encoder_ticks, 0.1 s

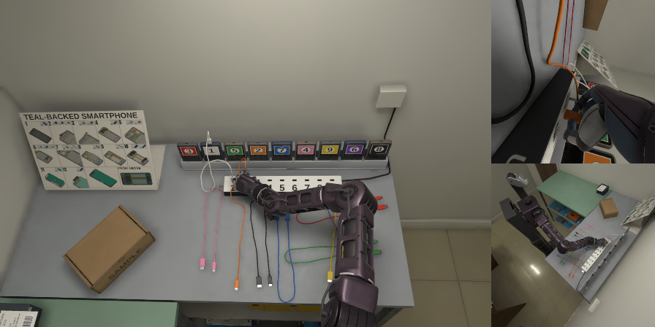R joints 15 85 -50 92 -22 -38 59, 458 -587 49, 28 -82 -50, 96 25 14, 4, tips 13 29 89, 15 53 92, 6 37 57, -8 35 50, -18 34 46. Torso joints 668. Base. Camera 160 25 1240, 23 -47 -85, -95 -31 -8
2217,3016,1483,3092,1796,1613,2715,4,13,29,89,15,53,92,6,37,57,-8,35,50,-18,34,46,668,0,0,2048

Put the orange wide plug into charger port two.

2217,3016,1483,3089,1793,1616,2719,11,14,23,91,15,56,92,6,37,62,-8,35,52,-18,34,47,668,0,0,2048
